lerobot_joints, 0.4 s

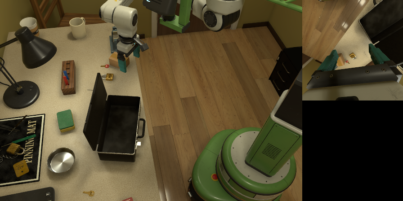R joints 15 89 -87 120 -89 93 -81, 587 252 1027, 0 0 -100, -10 100 0, 94. Torso joints 434. Camera 9 895 1876, 36 -49 -79, -81 -59 0
{"j1.pos": 14.8, "j2.pos": 89.4, "j3.pos": -86.8, "j4.pos": 119.7, "j5.pos": -88.8, "j6.pos": 93.1, "j7.pos": -80.7, "grip.pos": 100, "t1.pos": 433.8}

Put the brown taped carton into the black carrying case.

{"j1.pos": 26.1, "j2.pos": 85.7, "j3.pos": -90.3, "j4.pos": 113.7, "j5.pos": -93.9, "j6.pos": 91.6, "j7.pos": -99.4, "grip.pos": 100, "t1.pos": 436.7}
